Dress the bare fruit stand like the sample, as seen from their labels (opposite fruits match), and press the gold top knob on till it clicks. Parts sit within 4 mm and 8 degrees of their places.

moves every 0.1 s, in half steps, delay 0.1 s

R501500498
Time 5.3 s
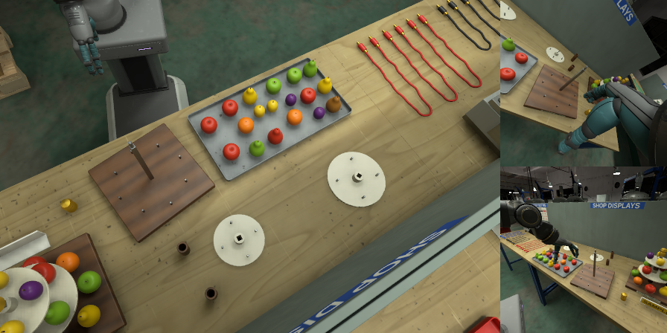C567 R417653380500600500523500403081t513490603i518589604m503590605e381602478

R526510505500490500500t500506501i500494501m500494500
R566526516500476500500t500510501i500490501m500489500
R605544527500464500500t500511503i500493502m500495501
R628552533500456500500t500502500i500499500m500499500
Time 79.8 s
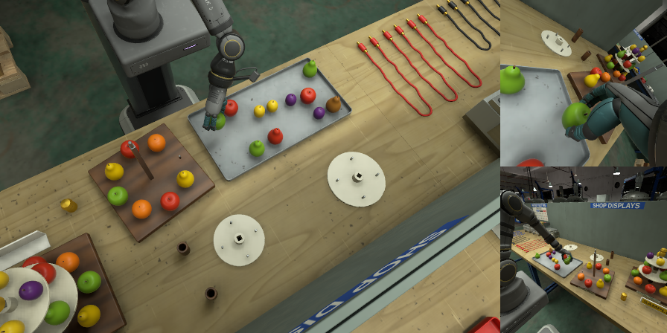C567 R482700365500600500457500410042t513510605i518564605m504565606e450597426

R381502396500508500500
R399514410500508500500
R418524429
R450522457
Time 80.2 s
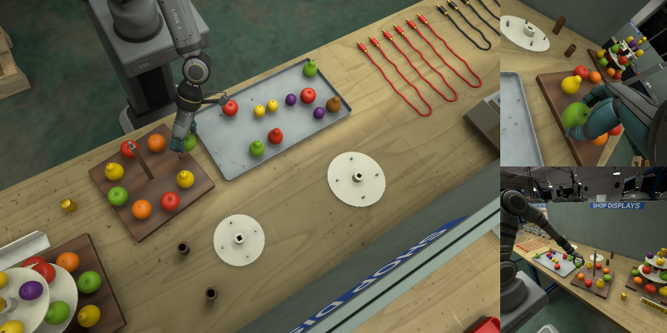C567 R463701348500600500452501412042t513510605i518564605m504565606e445598420

R477512479498502499500
hold
R499500498
hold
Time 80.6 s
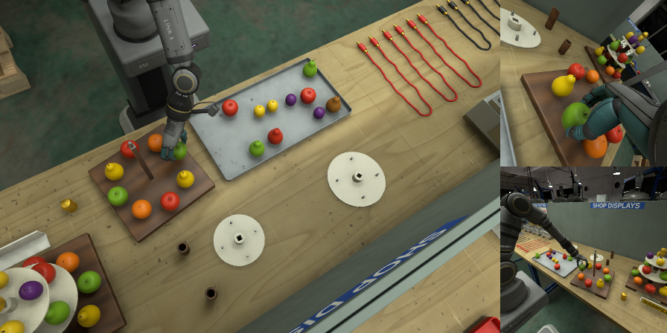C567 R459704344500600500451500413042t513510605i518564605m504565606e446599417

hold
R500500500
hold
R500504500504500501500
R501508498506500502500
R499516498506500502500
R499520498
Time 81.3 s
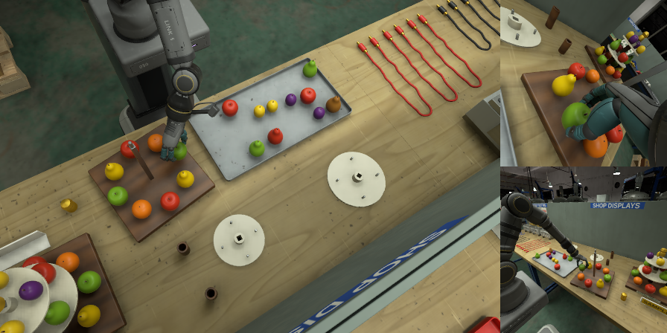C567 R459704344500600501451501413042t513510605i518564605m504565606e446600416

R498522499e504512487
R500520500t502514498i499492499m500495499
R500518500
R500514500
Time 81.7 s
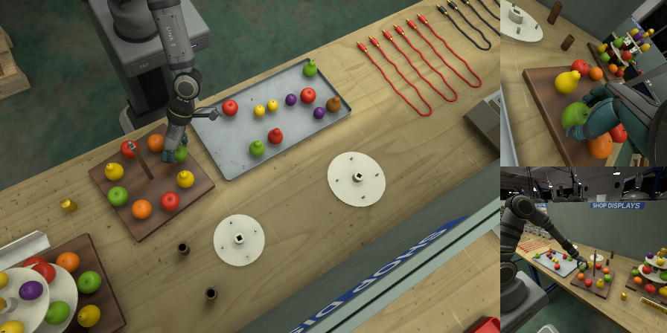C567 R459708344500600502451502413042t514510605i518564605m504565606e447602414

hold
R498504499
hold
hold
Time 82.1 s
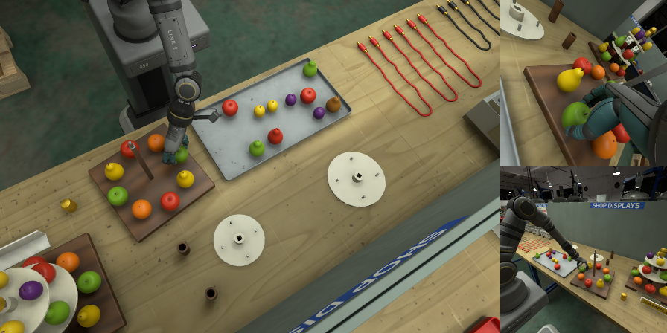C567 R459710344500600502451502413042t515510605i518565606m503565606e448602413

hold
Rt499513498
hold
R500502500
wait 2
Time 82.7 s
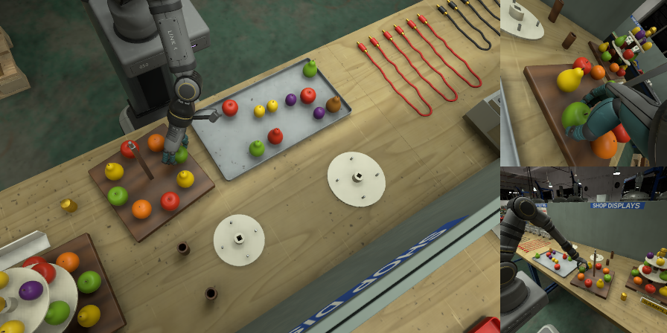C567 R459710344500600502451502413042t514510604i518565606m503565606e448603413

R500500500t499510499i500494499m500496499
R500498500t500503500i500498500m500499500
Rt500499500i500501500m500501500
Rt500499500i500501500m500501500
Rt500498500i500502500m500502500
R500496500t500498500i500502500m500502500
R501472498t500495500i500507500m500507500
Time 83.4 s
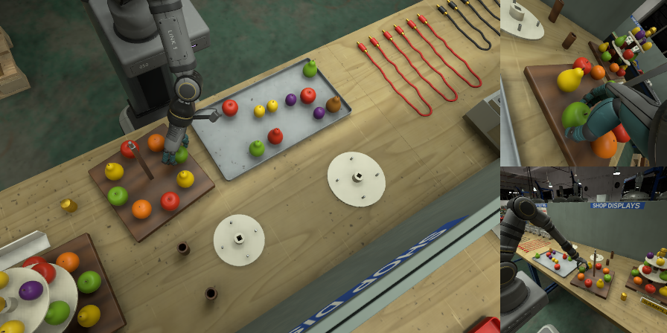C567 R459710344500600502451502413047t514508604i518567606m503567606e448602413

R502444492t499493500i500509500m500509500
R509414469493506490500t499495500
R519398441486512477500m500504499
R524390415478518467500
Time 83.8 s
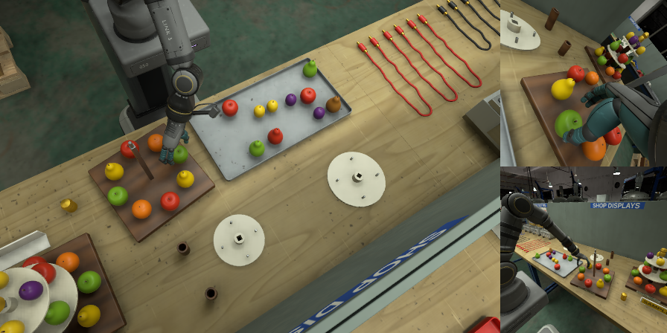C567 R460700342502600500450502414061t513502605i518576606m503576606e444600416

R521390402473522461500
R503390399470524458500
R482390400466524459500
R455392407463524461500
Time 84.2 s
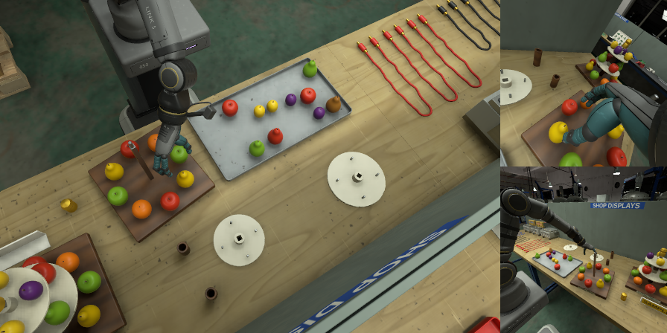C567 R463682325523596484439501420063t513501605i518576606m503577605e440597417

R437400414465522463500
R431422427468520466500
R438450439473518472500
R459476460480512482500
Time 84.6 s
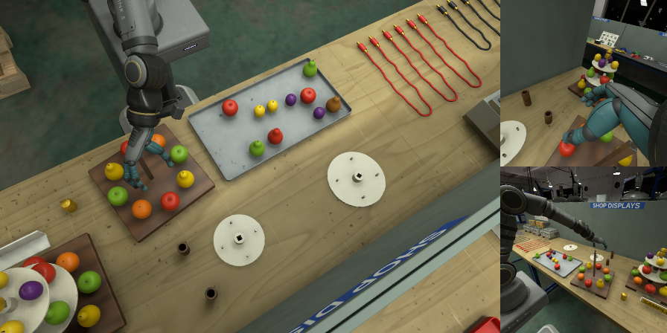C567 R454666311539584462430500429063t513501605i518576606m503577605e435595418

hold
hold
hold
hold
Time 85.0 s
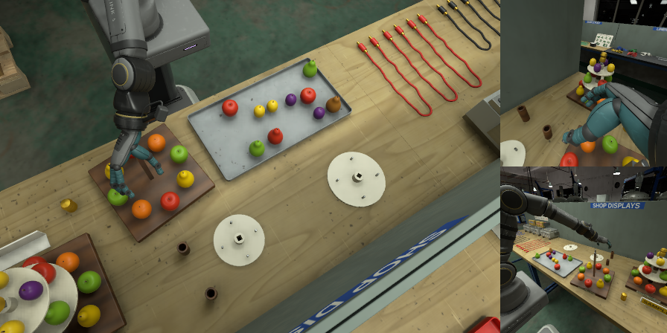C567 R451663307542579455427500431063t513501605i518576606m503577605e435596417

B501500500
B508503500
B520508500
B535513501
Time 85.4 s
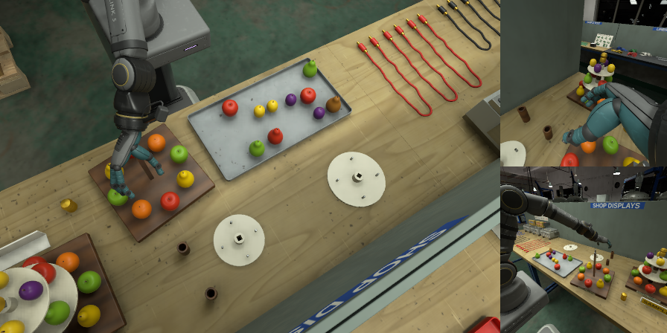C567 R452663306542579455427500432063t513501605i518576606m503577605e436596417

B546518501
B554520501
B557521500
B555521501
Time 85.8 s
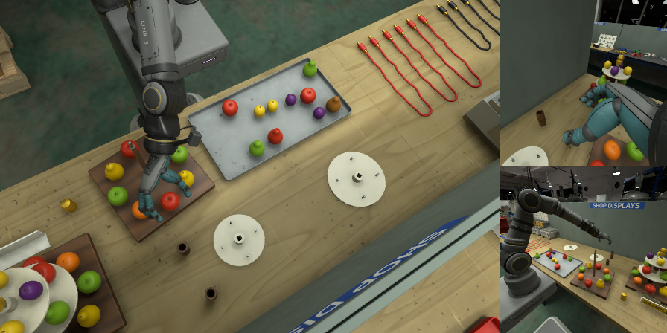C567 R469663293542579455427500431063t513501605i518576606m503577605e451596405

B548519501
B537514500
R495496503 B524509500
hold
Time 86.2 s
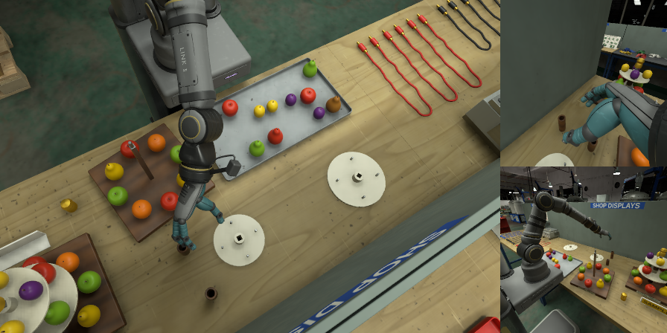C567 R485664280542579455427500431063t513501605i518576606m503577605e468596392

hold
hold
hold
hold
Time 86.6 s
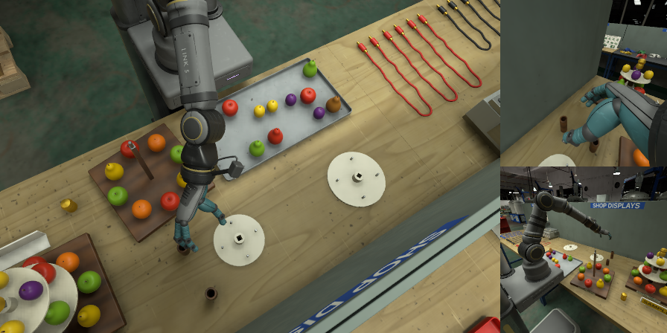C567 R486663280542579455427500431063t513501605i518576606m503577605e470596390

hold
hold
R490530475500486500500t500504500i500497500m500496500
R481560447500470500500t500505500i500492500m500495500
R470592423502458501500t500505500i500496500m500495500
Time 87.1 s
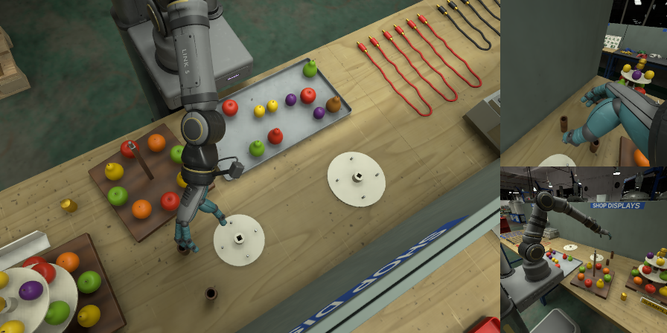C567 R486664279543579456429500430061t513502605i518576606m503576605e470596390

R464604411500452500500t499505500i500496500m500495500
R463608411501450498500t499505500i500497500m500495500
R464602413499450498500t500501500i500501500m500499500
R467588424497456495500t500504500i500498500m500499500
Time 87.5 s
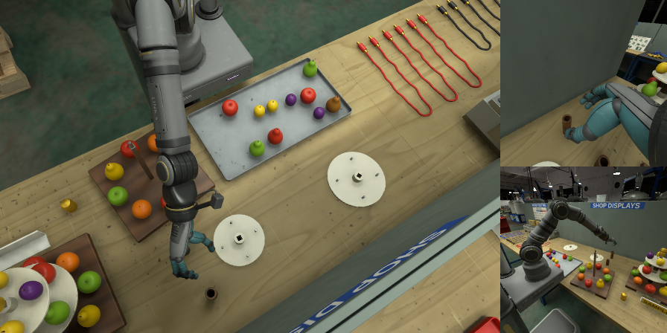C567 R482681267551580470449501414049t513508605i518570606m503569605e456607371

R469572441495464495500t500502500m500499500
R477548464495476496500t500503500
Rt500508499i500495499m500496499
Rt500501500i500499500m500499500
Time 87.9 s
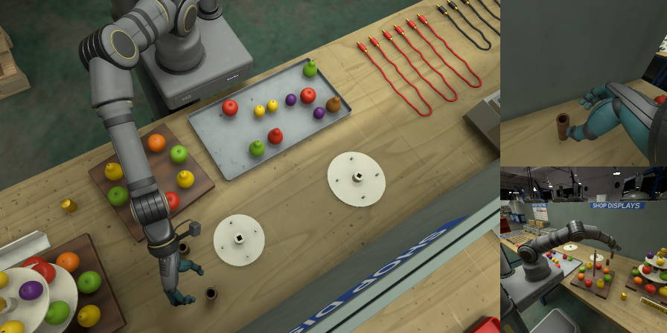C567 R478695256558579482470501405045t513511605i518568606m503568605e434631360

Rt500498500
Ri500502500
Rm500501500
R500500500t500499500
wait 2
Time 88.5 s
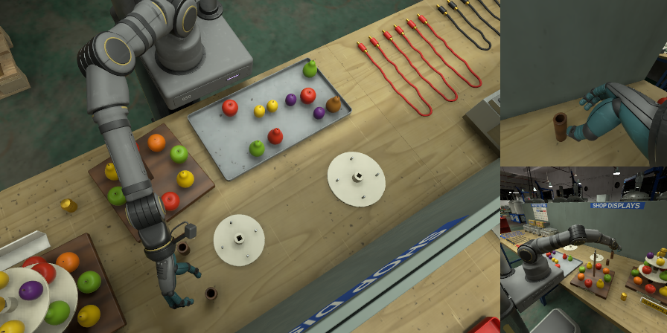C567 R477696256559579482472500404044t513511604i518568605m503568605e433633360

hold
R518524495
R536548491
R545560488
R543556489
R532540490500500500500
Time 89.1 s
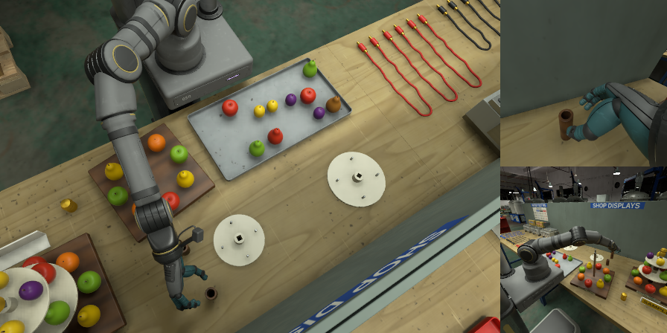C567 R481702255559579483472500404044t513511604i518568605m503568605e436636357

R522528494
hold
hold
hold
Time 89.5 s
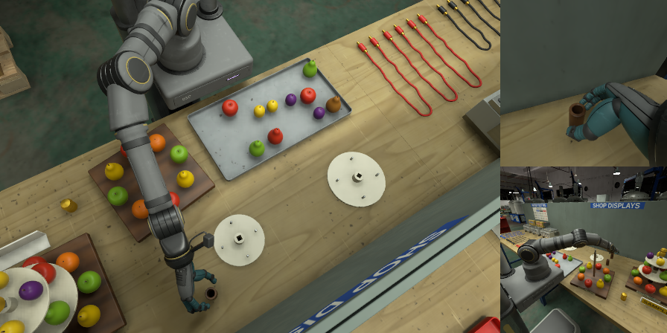C567 R486708253559579483472500404044t513511604i518568605m503568605e441640355

R500500500
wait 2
Rt500506500i500494500m500495500
R502500499t500511500i500489500m500489500
Rt500512500i500488500m500488500
Rt500511500i500488500m500488500
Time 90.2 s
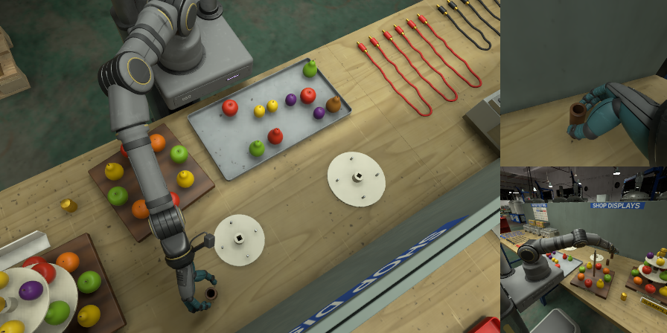C567 R486708253559579482472500404035t513516605i518562605m503563605e441641355

R500500500t500510500i500490500m500490500
Rt500503499i500498499m500501500
Rt501508497i499497498m500501499
R500496500t501513496i499495497m501500498
